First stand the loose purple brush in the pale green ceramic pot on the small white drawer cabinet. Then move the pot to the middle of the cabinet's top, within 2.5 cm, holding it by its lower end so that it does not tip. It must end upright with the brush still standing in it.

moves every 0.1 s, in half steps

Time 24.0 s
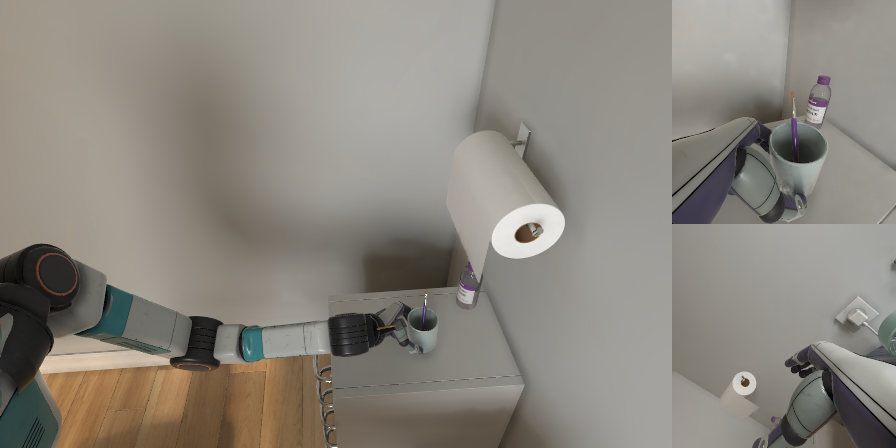C539 R523617279502494600600504499093t515490622i521603619m504605623r487605619l472602598e432636186 L535701396567574494491500400054t515489623i523418623m506422623r492472565l483469557e420685381

L501508540499498499500
L501512528
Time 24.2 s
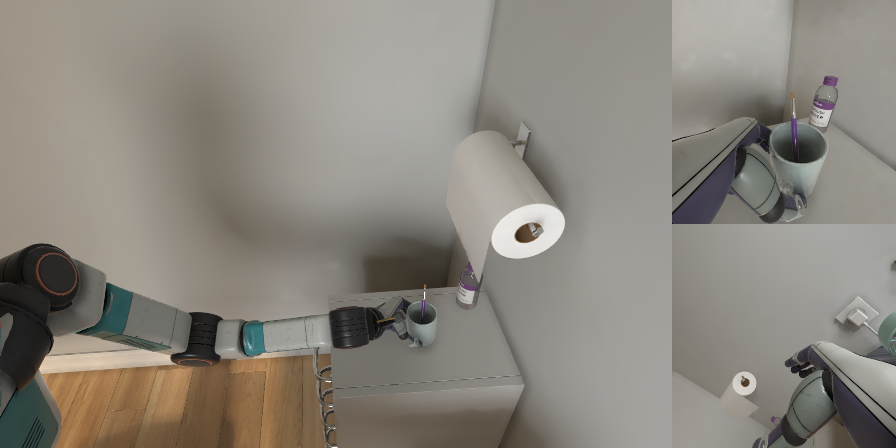C539 R523618280502494600600504499093t515490622i521603619m504605623r487605619l472602598e432636186 L535702400567574494492499400054t515489623i523418623m506422623r492471565l483469556e420684383

L499512518500500500500
L499510513
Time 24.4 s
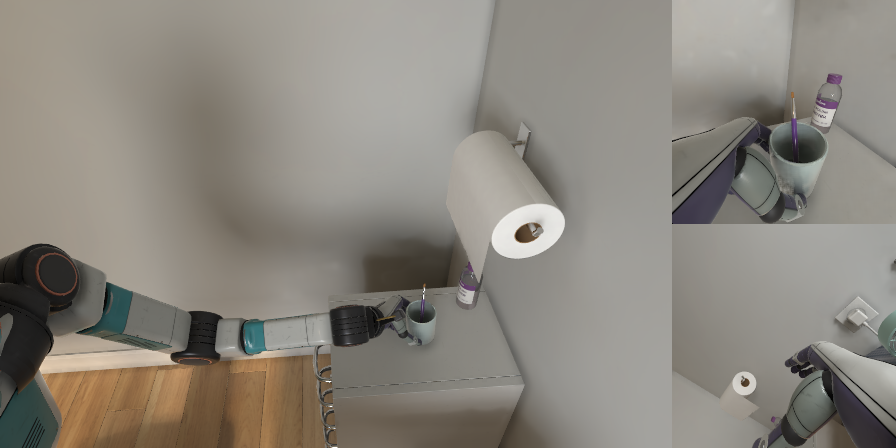C539 R523618280502494600600504499093t515490622i521603619m504605623r487605619l472602598e432636186 L535704402567574494491500400054t515489623i523418623m506422623r492471565l483469556e420684384

L499508507
L500506503
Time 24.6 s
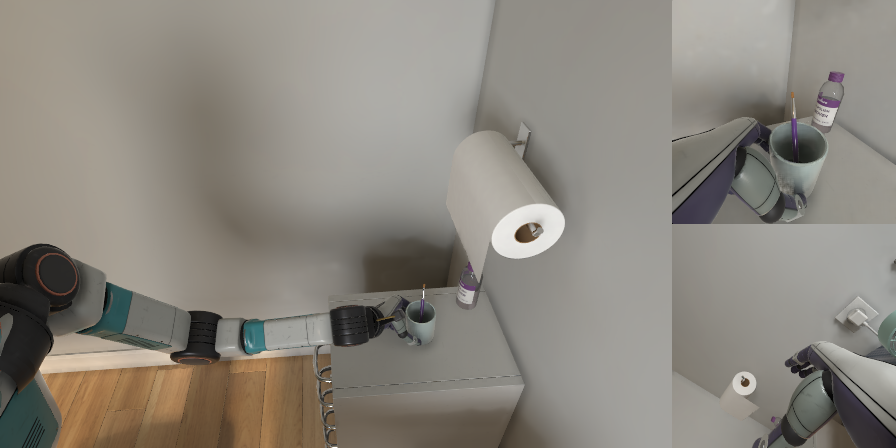C539 R523618279502494600600504499093t515490622i521603619m504605623r487605619l472602598e432636186 L535705403567574494491500400054t515489623i523418623m506422623r492471565l483469556e419684384

hold
L499500499
